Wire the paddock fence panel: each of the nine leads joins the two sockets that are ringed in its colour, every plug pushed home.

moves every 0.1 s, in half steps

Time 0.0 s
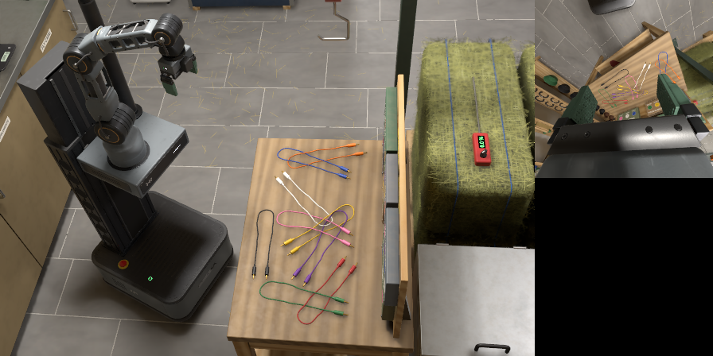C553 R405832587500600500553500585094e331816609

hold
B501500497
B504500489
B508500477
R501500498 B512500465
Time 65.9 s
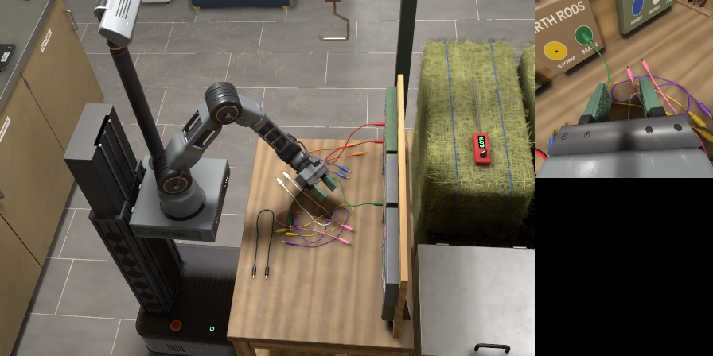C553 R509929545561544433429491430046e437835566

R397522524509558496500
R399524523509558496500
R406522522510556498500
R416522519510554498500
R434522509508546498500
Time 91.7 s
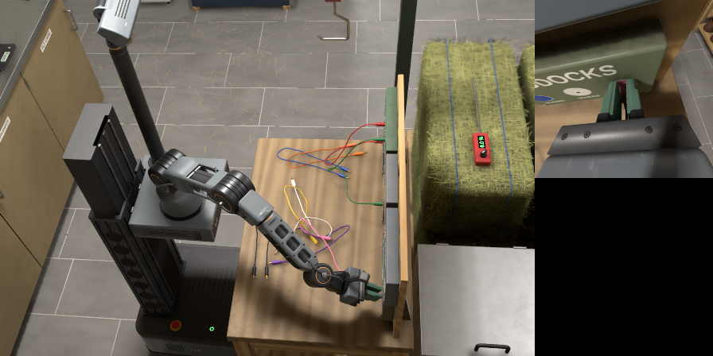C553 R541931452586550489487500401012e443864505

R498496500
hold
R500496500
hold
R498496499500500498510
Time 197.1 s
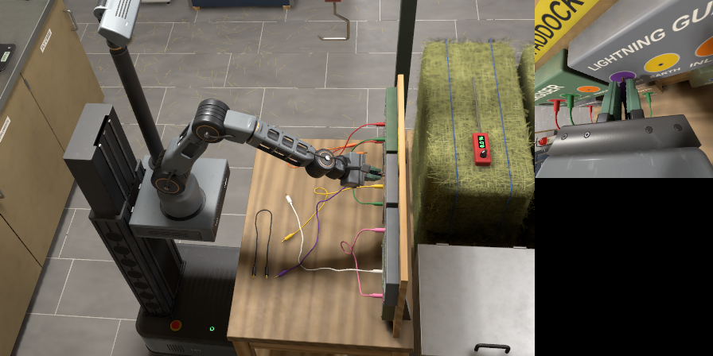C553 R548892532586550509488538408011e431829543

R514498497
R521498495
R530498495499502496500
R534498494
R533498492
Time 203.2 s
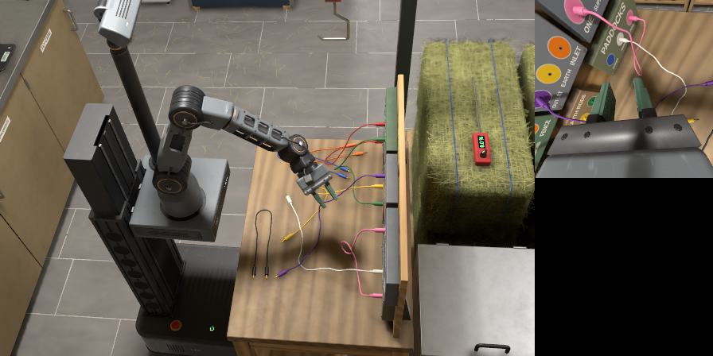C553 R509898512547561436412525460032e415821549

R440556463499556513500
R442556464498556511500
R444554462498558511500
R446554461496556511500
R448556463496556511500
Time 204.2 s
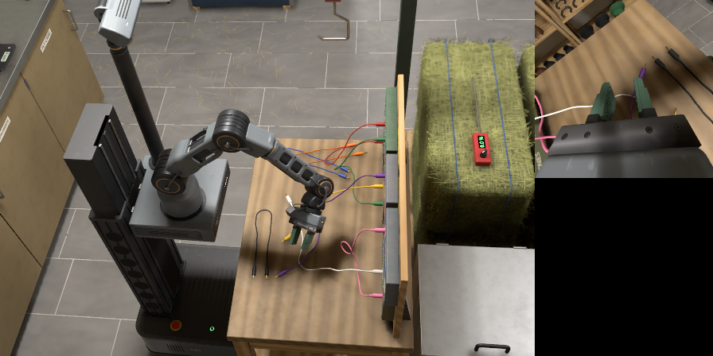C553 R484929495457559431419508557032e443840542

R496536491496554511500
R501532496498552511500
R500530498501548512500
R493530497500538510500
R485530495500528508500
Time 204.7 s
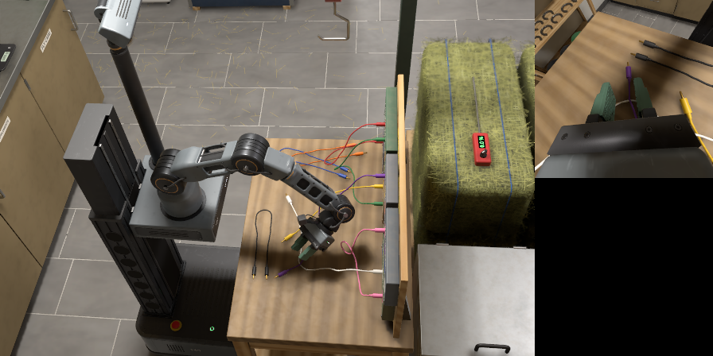C553 R483937494427552456450502586032e455858534

R485520495501516506500
R491510496
R498504499500502500500
hold
hold
hold
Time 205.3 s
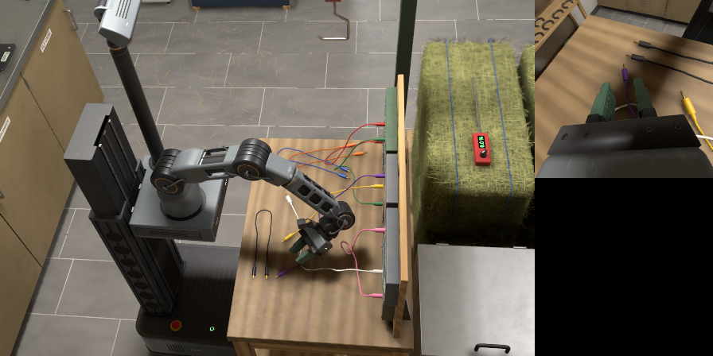C553 R481940493424551461454500589032e456862531

R476514487500498500500
R455528475
R446536469500496500500
R451540472
R470536484
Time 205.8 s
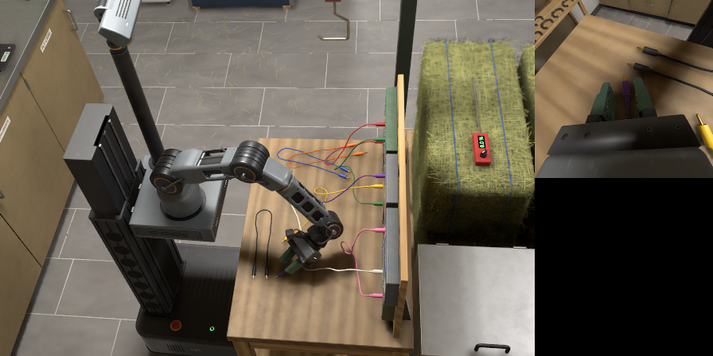C553 R471947487425551459452500588032e454860528

R488530494502500500468
R498520499
R498512500500500500500
R500504500
hold
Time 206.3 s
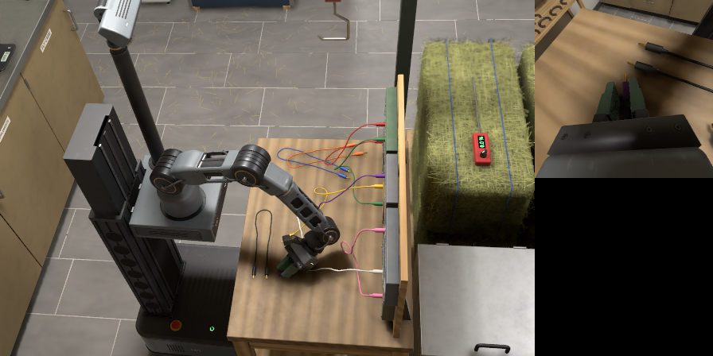C553 R469952486425551459452501588014e455863527

hold
hold
hold
R502476500502492500500
R505450497502480500500
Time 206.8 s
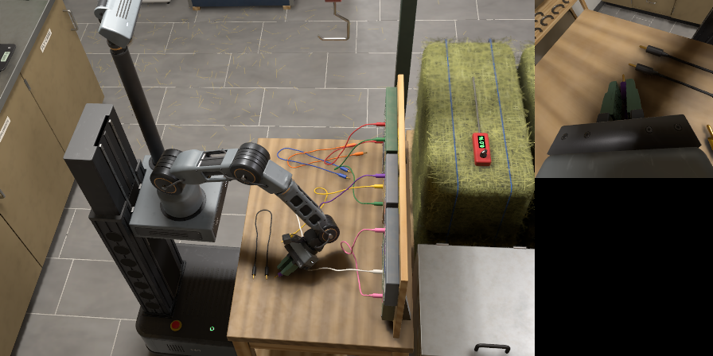C553 R470948486427552456448500586012e454861527

R512440491501464498500
R520446487501452498500
R525452486502446500500
R529454485504444499500
R537454483504444499500
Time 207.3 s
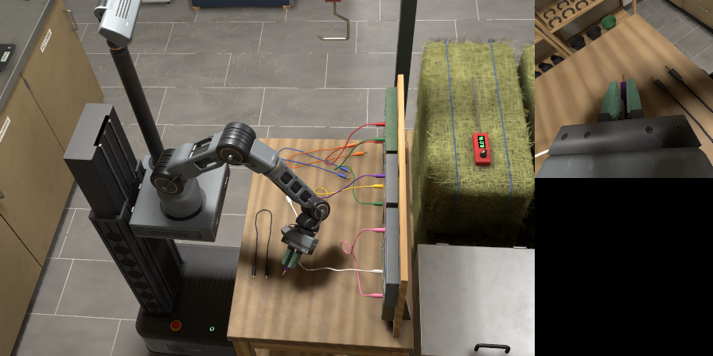C553 R476934483455554429415499553012e446845534

R543450480504444499500
R548448477504444499500
R549448474502444500500
R552450476502444500500
R551452480502444500500
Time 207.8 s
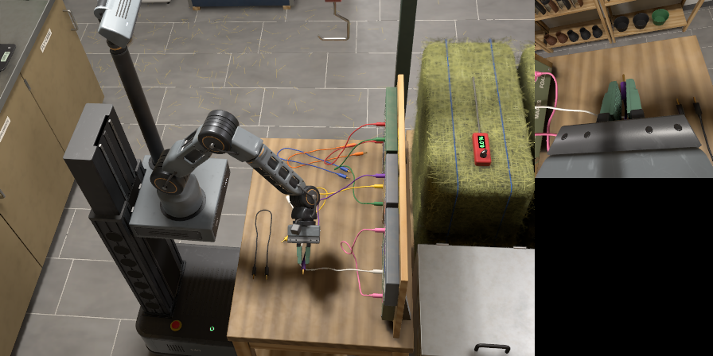C553 R489921476496556417400498503012e436834536

R553452482504442499500
R554454483504444499500
R554454485502444500500
R555454489502444500500
R555454491504444499500
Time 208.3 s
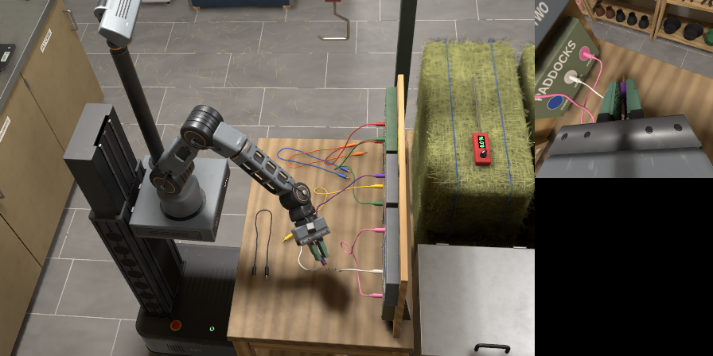C553 R503908472538558428412498452012e425827535

R556452493504444499500
R556452493502444500500
R554454496501446498500
R540468497501458496500
R524482498501472498500
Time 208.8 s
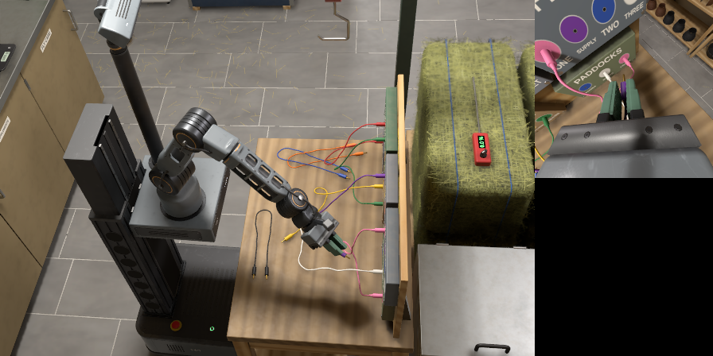C553 R516898471566559453442500418012e421826532

R520488497501480498500
R520486497499480496500
R518488498499480496500
R520486499499478496500
R533482499498464492500
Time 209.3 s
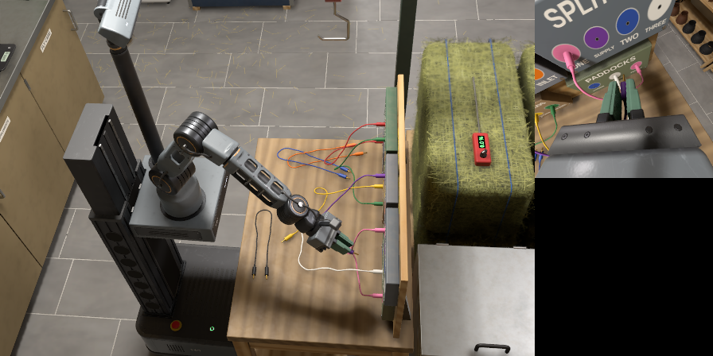C553 R522894471576556468461500408012e421827529

R545478498498454490500
R552480496498460490500
R551488497499474494500
R536494498499486496500
R516498498500494498500
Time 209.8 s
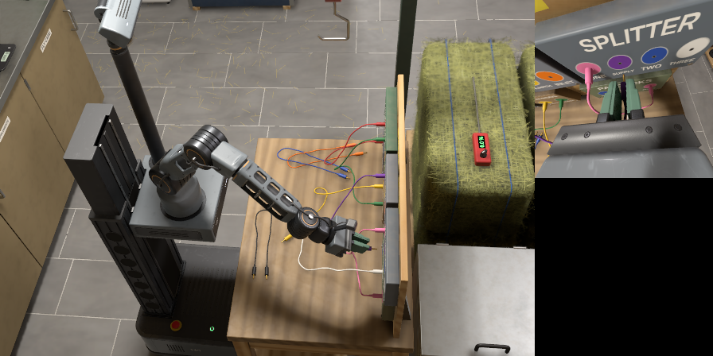C553 R533891470585552489486500401012e427833522

R504498499
hold
hold
hold
hold
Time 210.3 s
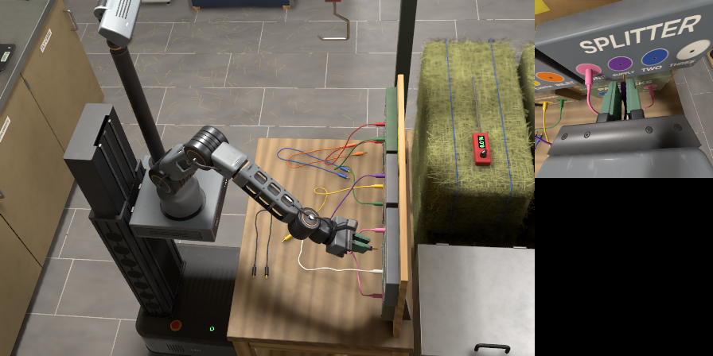C553 R533891470585551489487500401012e428834522

hold
hold
hold
R511498502500498500500
R519498504500496500500
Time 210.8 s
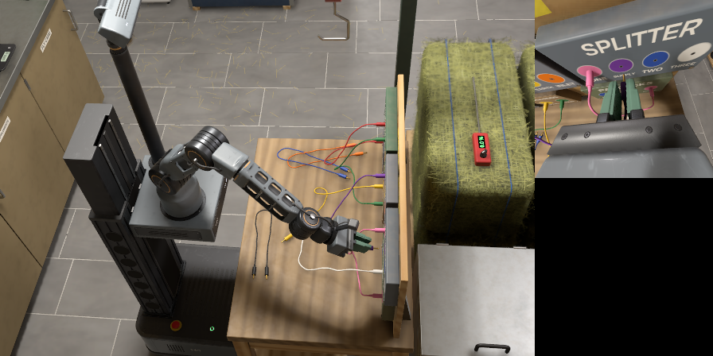C553 R535890470585551490488500401012e428834522

R521500501
R516500500
R514500499
R518500498
R522500497
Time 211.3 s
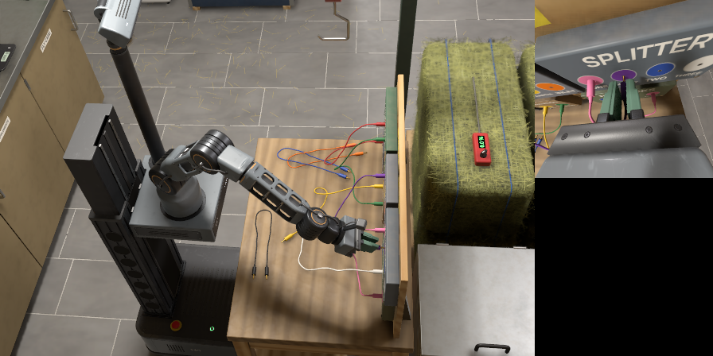C553 R539891470585552490488500401012e432837521

R526500496
R530500497500500498500
R532498497499500496500
R530498497
R522498499
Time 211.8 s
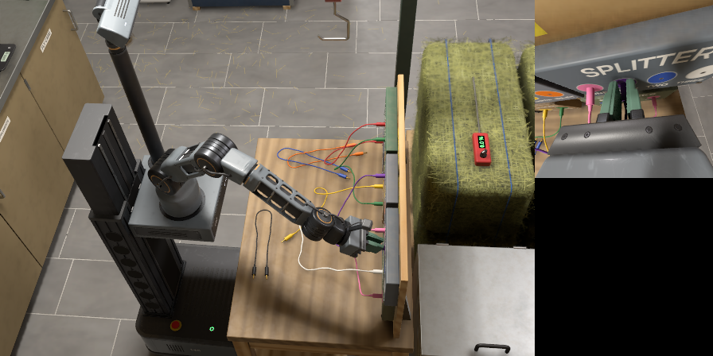C553 R542891469585552491489501401012e434840519

R510498500
R498498500499500496500
R496498501500500498500
hold
hold
R498498500500498500520
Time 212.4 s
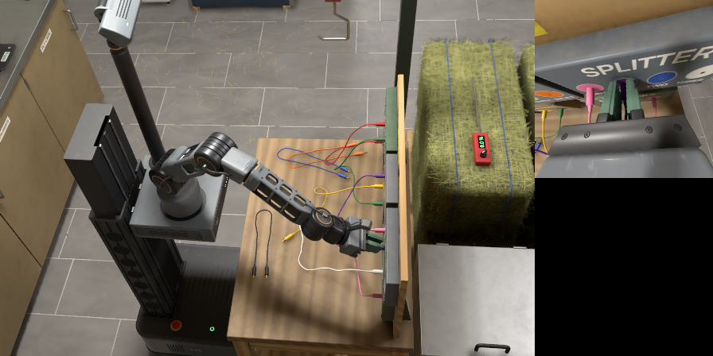C553 R542891469585551490488500401012e434839520

hold
R496498501500500500500
hold
hold
hold
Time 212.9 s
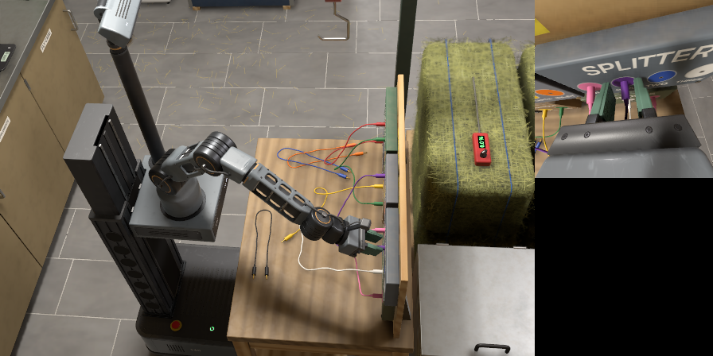C553 R542890470585551490488500401032e433839520

R496498501
R479486507500494500500
R457474516500486500500
R436470535500472502500
R426474552500458502500
